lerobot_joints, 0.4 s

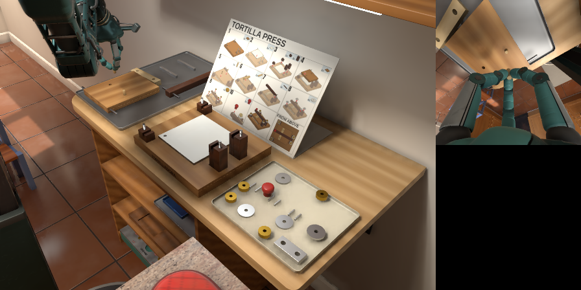R joints -65 28 83 -23 -77 -148, 350 441 154, 0 -1 -100, -86 -51 0, 4, tips 0 -9 152, 11 6 152, -8 5 152. Torso joints 839. Base. Camera -37 -721 723, 45 65 -61, 82 -57 -1
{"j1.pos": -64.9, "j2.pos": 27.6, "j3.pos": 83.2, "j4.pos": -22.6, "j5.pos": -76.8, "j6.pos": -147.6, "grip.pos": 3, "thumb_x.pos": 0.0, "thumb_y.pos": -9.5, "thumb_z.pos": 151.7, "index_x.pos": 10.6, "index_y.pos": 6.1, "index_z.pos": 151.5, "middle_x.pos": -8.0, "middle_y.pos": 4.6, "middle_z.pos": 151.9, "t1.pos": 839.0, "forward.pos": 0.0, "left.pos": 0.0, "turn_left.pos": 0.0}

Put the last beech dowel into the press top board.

{"j1.pos": -67.4, "j2.pos": 39.5, "j3.pos": 61.4, "j4.pos": -17.2, "j5.pos": -63.8, "j6.pos": -154.1, "grip.pos": 0, "thumb_x.pos": 0.0, "thumb_y.pos": 3.6, "thumb_z.pos": 144.7, "index_x.pos": -7.3, "index_y.pos": -4.3, "index_z.pos": 140.3, "middle_x.pos": 9.9, "middle_y.pos": -3.4, "middle_z.pos": 140.9, "t1.pos": 839.0, "forward.pos": -0.1, "left.pos": 0.0, "turn_left.pos": 0.0}
